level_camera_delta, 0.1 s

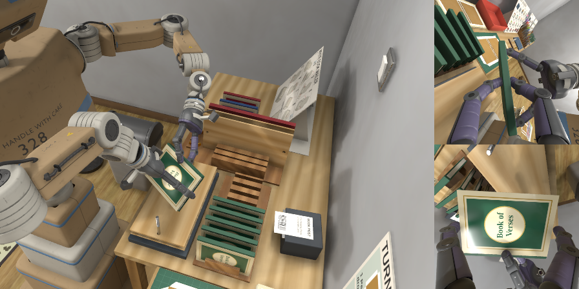R -78 686 579, 45 82 34, -64 4 76, 126, tips 0 -87 138, 0 89 137. L -51 652 607, -14 42 -90, -52 -80 -30, 6, tips 0 11 145, 0 -12 146. Base. Camera 914, 4 69 72, 100 -6 0

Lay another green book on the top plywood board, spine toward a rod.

R501502501500500500500t500502501i500495503 L500499500500500500494t500471483i500539473 B500500500
